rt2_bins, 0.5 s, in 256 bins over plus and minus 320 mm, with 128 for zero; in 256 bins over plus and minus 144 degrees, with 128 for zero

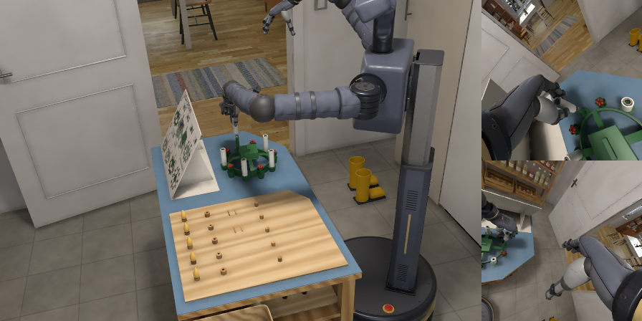R 481 -167 480, 0 0 -100, 100 0 0, 96, tips 15 -12 123, 21 106 124, 4 106 125, -13 107 122, -28 104 102. L 618 46 163, 0 0 -100, -52 85 0, 13, tips 14 -33 124, 23 -60 125, 6 -62 125, -10 -43 56, -22 -41 51. Base. Camera -154 1746 1161, 35 -77 -54, -93 -36 -8

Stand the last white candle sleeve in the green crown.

0 128 128 128 128 128 128 0 128 128 128 128 128 128 128 128 128 128 128 128 128 128 128 127 127 123 128 128 128 255 128 128 128 128 128 128 128 128 128 128 128 128 128 128 128 128 128 128
